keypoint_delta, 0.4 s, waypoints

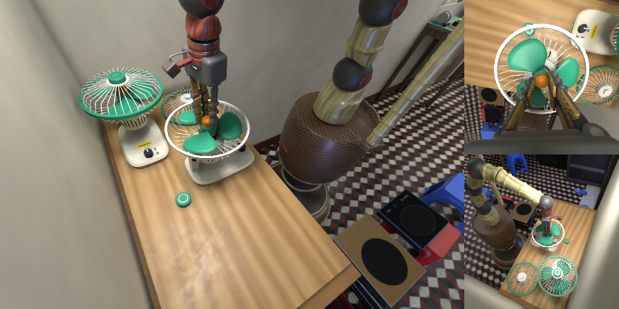R -46 378 433, 0 100 1, -70 0 72, 29. Camera 614, 4 78 63, 100 -5 0

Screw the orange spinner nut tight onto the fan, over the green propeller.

R501500500515501496485501505
